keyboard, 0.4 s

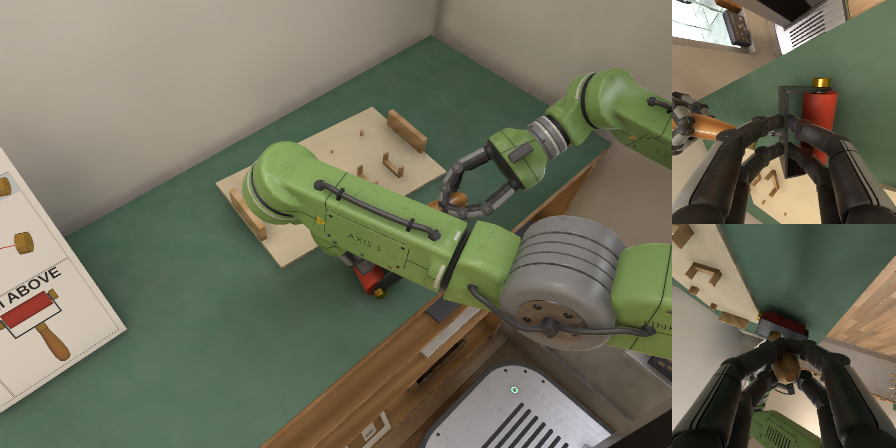R 180 605 497, -79 53 -32, 55 36 -75, 0, tips 20 -3 146, 18 7 147, -18 5 146, -18 -5 147. L 75 652 455, 51 82 25, -77 57 -30, 0, tips 18 6 147, 18 -6 145, -18 -6 145, -18 7 147. Base. Camera 712, 1 80 60, 100 -1 0

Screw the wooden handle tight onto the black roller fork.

R> a11 f8 s5 index 0 -1 -1 ring 0 1 -1 L> a1 f7
